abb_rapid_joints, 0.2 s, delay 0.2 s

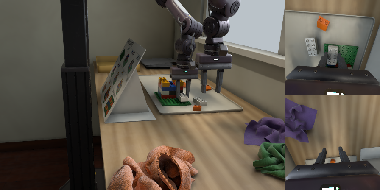R joints 59 73 -94 107 -60 -18 31, 355 -348 136, 0 0 -100, -100 3 0, 40. L joints 58 -10 -111 62 -62 -21 71, 337 -105 44, 0 0 -100, -100 4 0, 30. Torso joints 868. Base. Camera -33 -1217 394, 16 94 -29, 99 -17 1
T_ROB_R: MoveAbsJ [58.8,72.9,-93.7,106.6,-59.7,-17.7,30.9], vmax, fine, tool0;
T_ROB_R: g_MoveTo 40.5;
T_ROB_L: MoveAbsJ [58.0,-10.0,-111.4,62.3,-61.6,-21.1,70.9], vmax, fine, tool0;
T_ROB_L: g_MoveTo 30.5;
Set_torso [867.9];
Set_base [0.0,0.0,0.0];

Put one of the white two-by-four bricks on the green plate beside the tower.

T_ROB_L: MoveAbsJ [58.0,-9.6,-111.4,62.8,-61.6,-21.2,71.0], vmax, fine, tool0;
T_ROB_L: g_MoveTo 0.0;
Set_base [-0.1,0.0,0.0];
